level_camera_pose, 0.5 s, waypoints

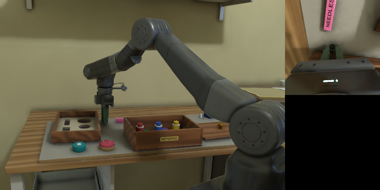R -157 384 1162, 0 100 0, 42 0 -91, 19. Base. Camera 421, 1 22 98, 100 -4 0
R461596540500600500542500409019 B500500500

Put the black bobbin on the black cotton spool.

R480582531500600500552500415009
